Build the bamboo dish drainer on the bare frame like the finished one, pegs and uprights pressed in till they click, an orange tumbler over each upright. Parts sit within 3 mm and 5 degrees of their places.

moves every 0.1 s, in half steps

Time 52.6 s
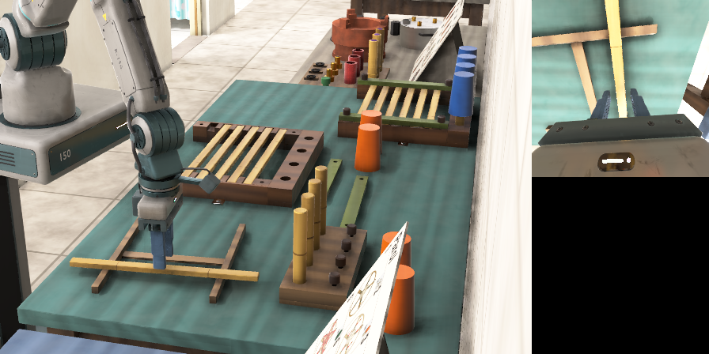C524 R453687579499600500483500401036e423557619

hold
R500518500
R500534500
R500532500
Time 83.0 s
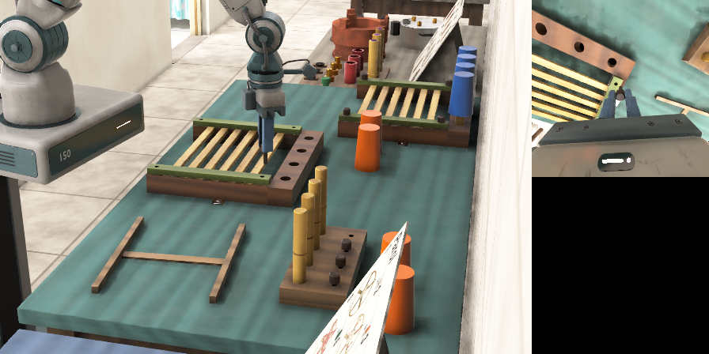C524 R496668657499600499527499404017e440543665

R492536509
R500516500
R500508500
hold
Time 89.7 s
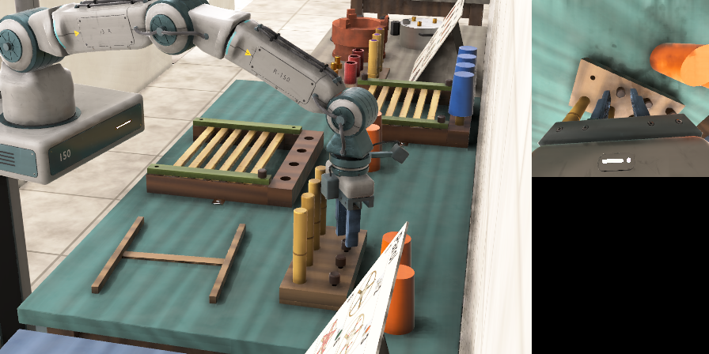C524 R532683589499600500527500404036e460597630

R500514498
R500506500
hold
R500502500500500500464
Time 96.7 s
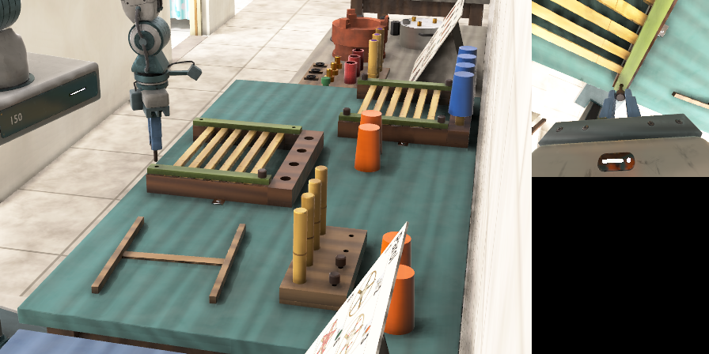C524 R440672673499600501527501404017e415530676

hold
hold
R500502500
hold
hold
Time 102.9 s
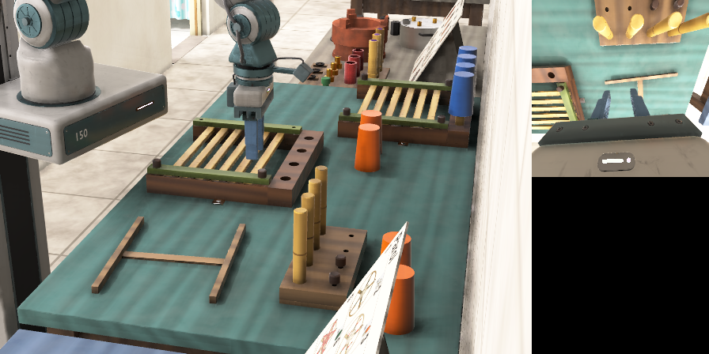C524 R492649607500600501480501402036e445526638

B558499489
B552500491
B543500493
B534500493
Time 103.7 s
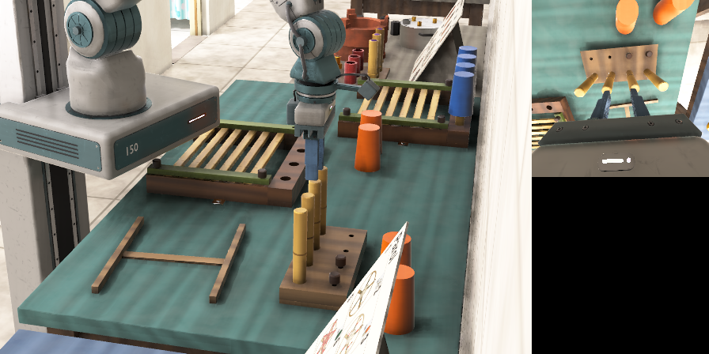C524 R517649585499600501476501403036e468526620

hold
hold
hold
hold
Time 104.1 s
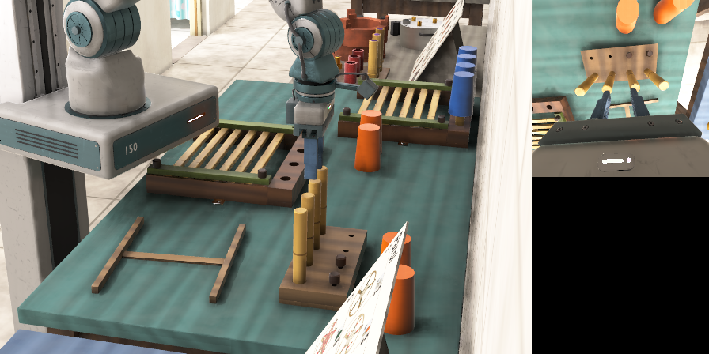C524 R516649586500600501476501403036e468526620

R511498467500512500500
R524496433500526500500
R529508420500532502500
R528526424500530502500
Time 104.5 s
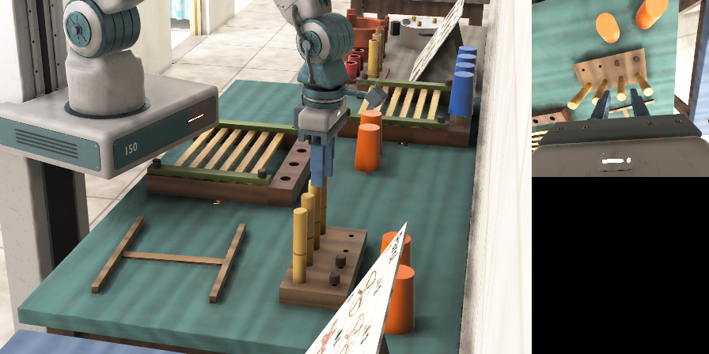C524 R520649574499600501461500408036e472531616

R524546433500526500500
R519562445500522500500
R514576460498516500500
R510584473498510500500
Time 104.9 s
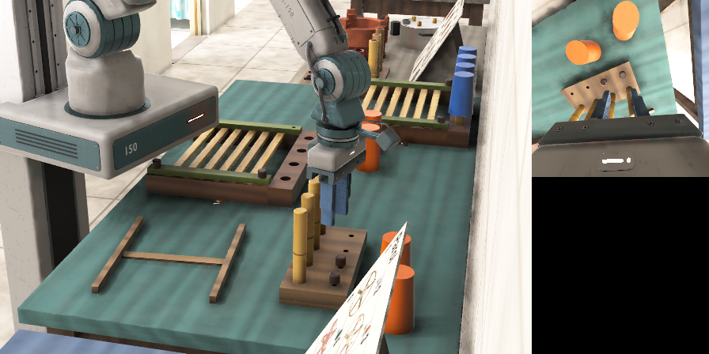C524 R524659563498600501447500415036e480543607

R505588487
R501586494
R500564500
R500538500
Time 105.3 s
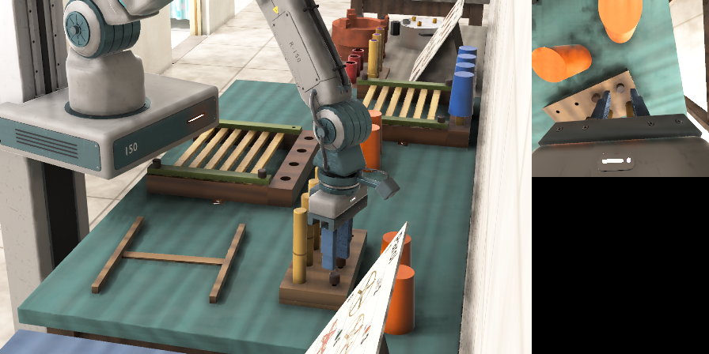C524 R525678560498600501444500417036e485554602

R500518500
R500506500500502500500
hold
hold
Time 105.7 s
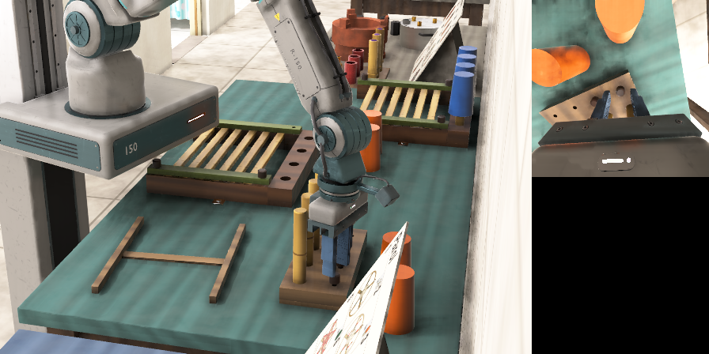C524 R525680560499600500444500417036e485555601

hold
R498518500
R498532502
R500528502
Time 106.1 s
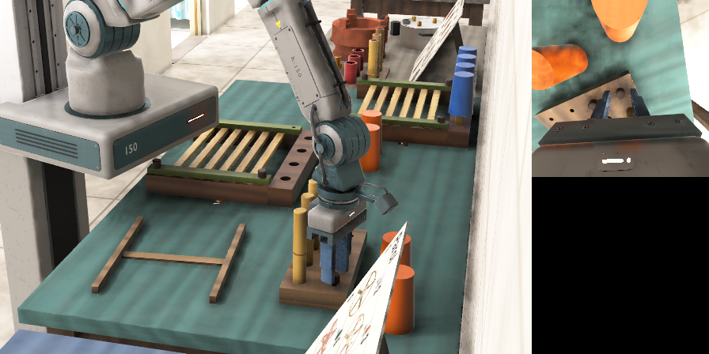C524 R525684560498600501444500417036e486557600

R500514500
R500506500
hold
R500502500500500500464
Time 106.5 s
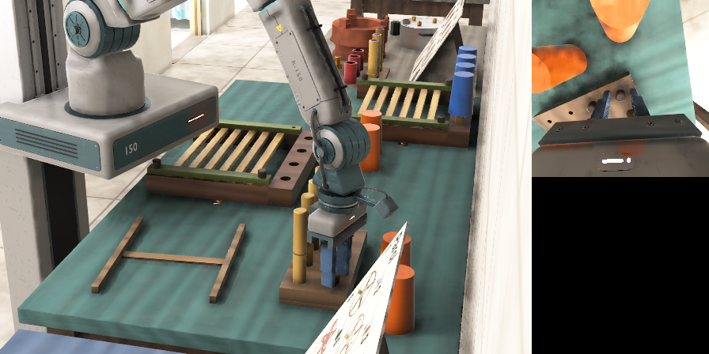C524 R525685560498600500444500417035e487558600

hold
hold
hold
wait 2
R500456500
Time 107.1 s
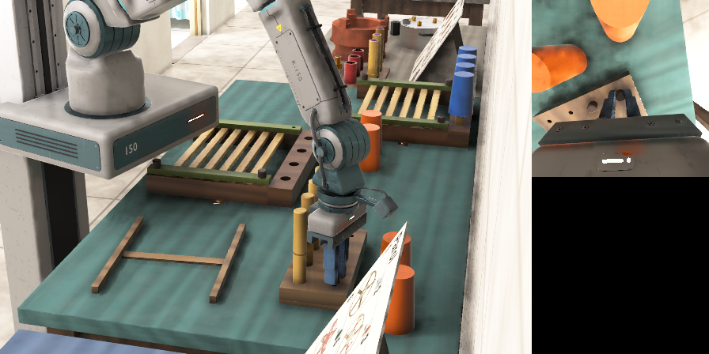C524 R525684560498600501444500417017e487558600

R500410500
R498390502
R499396504500500500500
R500402518
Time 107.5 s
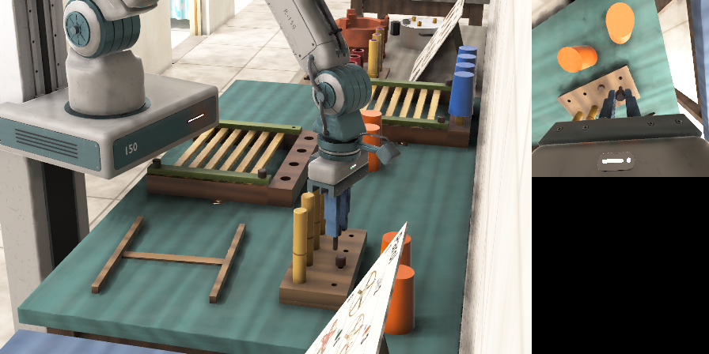C524 R525661561499600500444499417017e480545606

R496408538
R495422562
R494442580
R493460593
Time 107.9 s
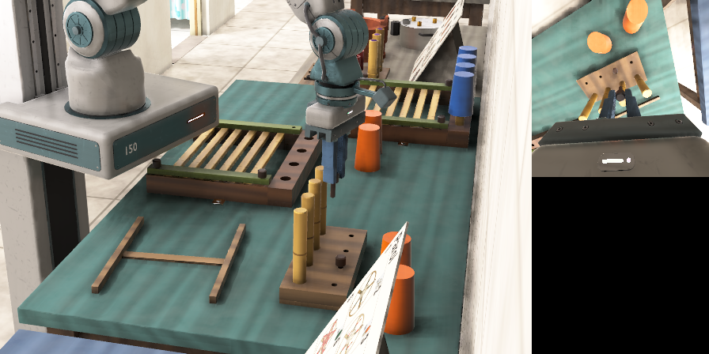C524 R524646573499600500444499417017e474531618

R490472600
R489482602
R491490604
R493496605
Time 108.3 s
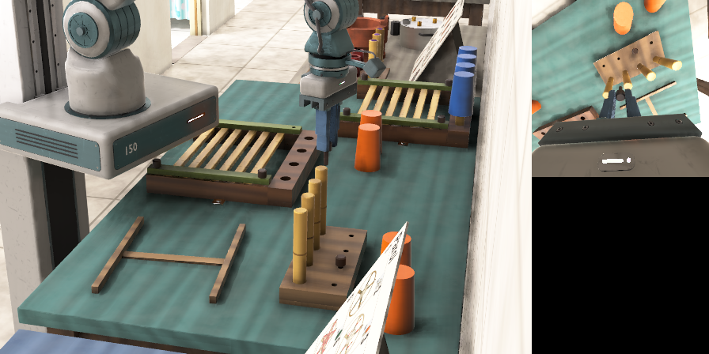C524 R523641595499600500444499417017e469523630

R491500606
R491504606
R491508604
R491510604
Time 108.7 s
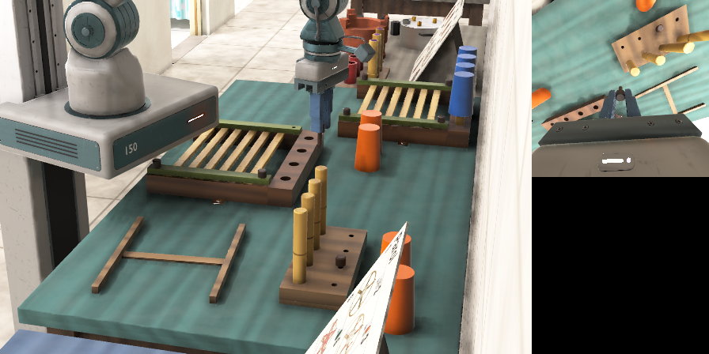C524 R521642621499600500444499417017e466519641

R491512604
R491514604
R491516604
R491518604
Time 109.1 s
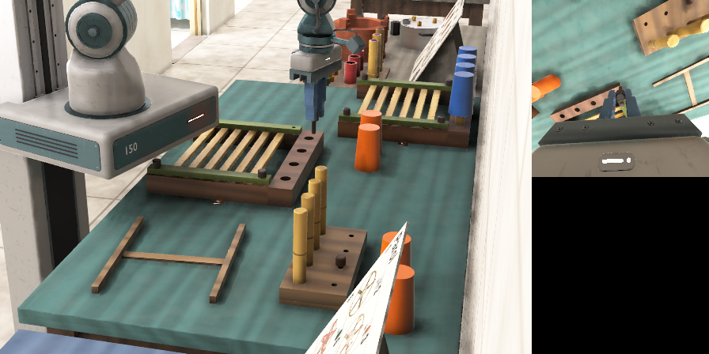C524 R520645644499600499444499417017e466518650

R489520604
R491520604
R491522602
R491524602
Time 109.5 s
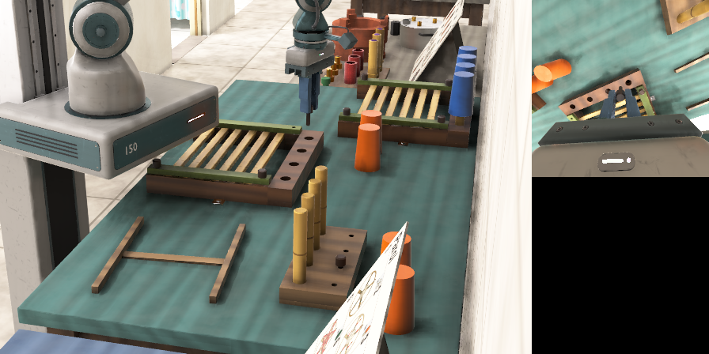C524 R518649666499600499444499417017e468519660

R491524602
R489526602
R491526602
R491528602
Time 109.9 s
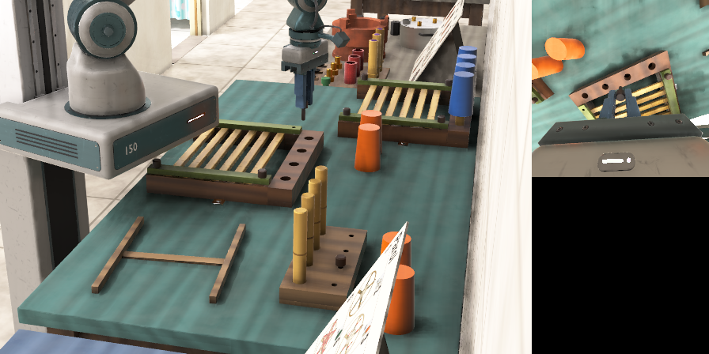C524 R517654689499600499444498417017e471522672

R491530602
R492530600
R490532600
R490534600
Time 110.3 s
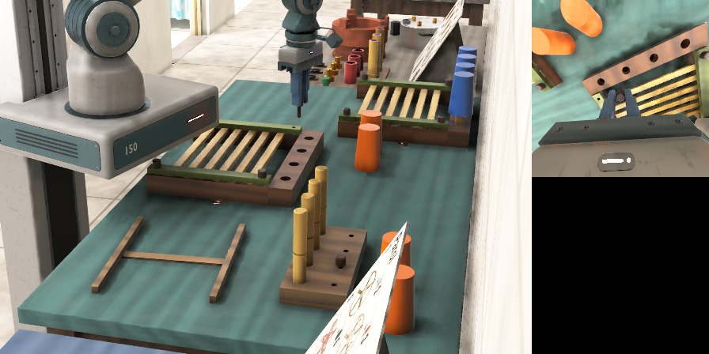C524 R516661711499600499444498417017e473528685

R490538598
R491544594
R493548586
R495542552
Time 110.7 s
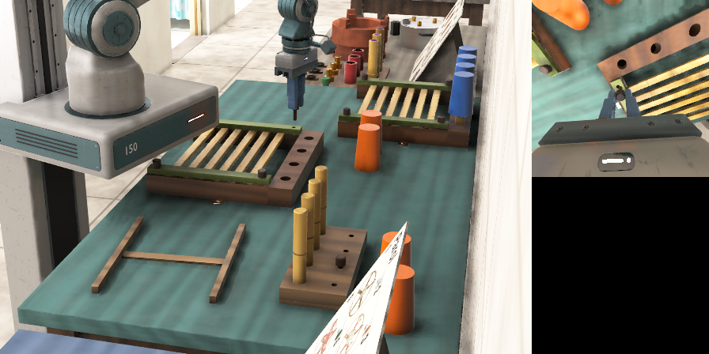C524 R514670730499600499444498417017e475538699

R499530516
R500516498
hold
hold
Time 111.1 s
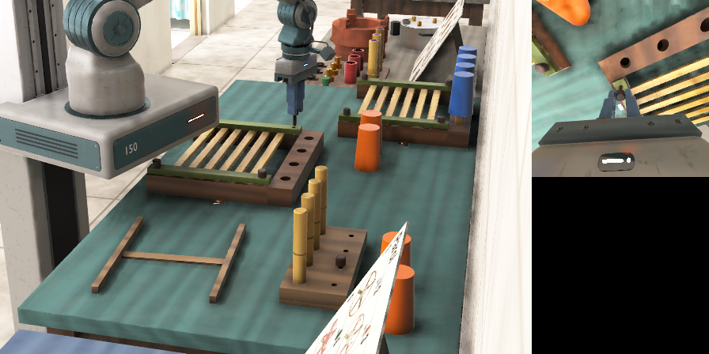C524 R514673731499600499444499417017e477541702

hold
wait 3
R498504500
R496508499
R498514500
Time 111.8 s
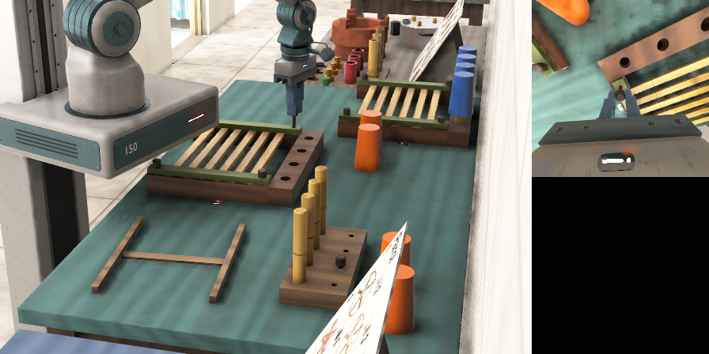C524 R514674731499600499444499417017e477541702

R500516500
R500512500
hold
hold
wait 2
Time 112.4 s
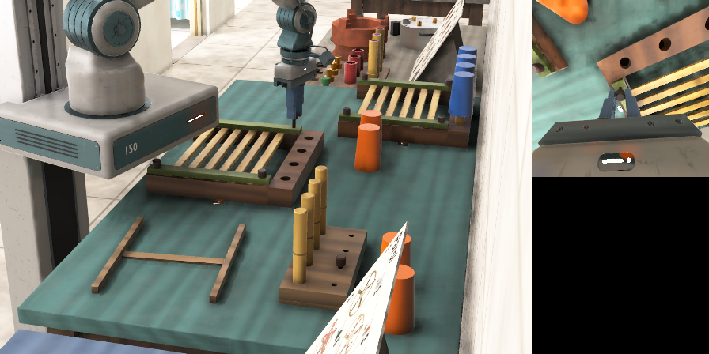C524 R514675731499600499444499417017e478542703

R500514500
R500526500
R500532500
R500534500
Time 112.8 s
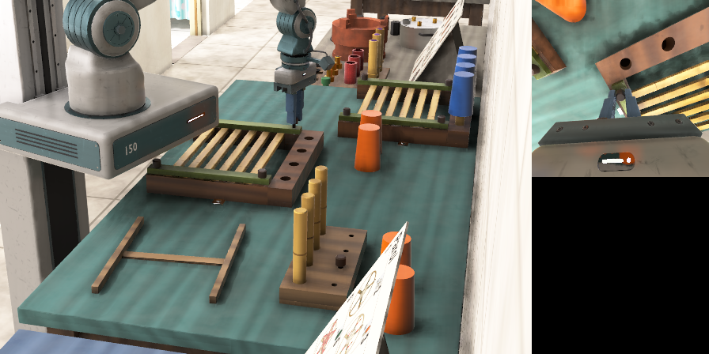C524 R514679731499600499444499417017e479545704

R500530500
R500524500
R500516500
hold
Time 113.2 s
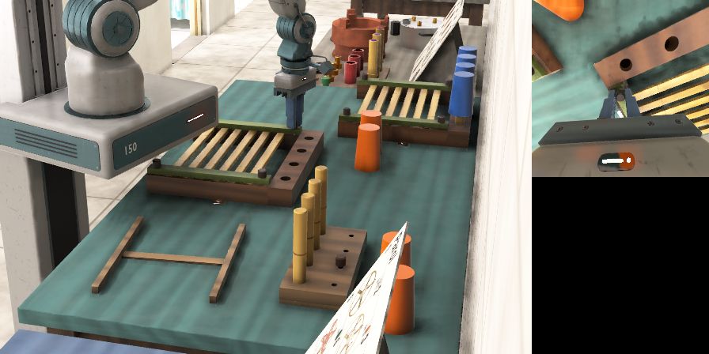C524 R514681731499600499444499417017e480547704

hold
R500508500
R500502500
R500500500
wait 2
R500500500500500500513
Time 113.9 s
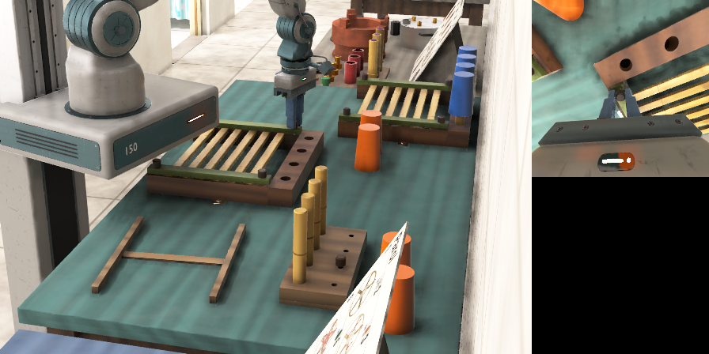C524 R514681731499600499444499417017e480546704

hold
hold
hold
R500482500
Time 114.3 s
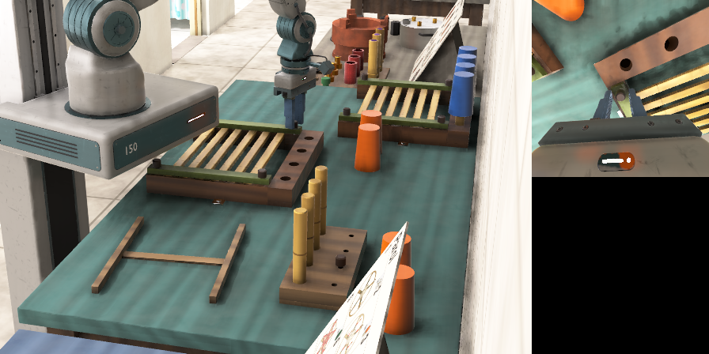C524 R514681731499600499444499417030e480546704

R500446500
R500430480
R505438444500502500500
R511452415
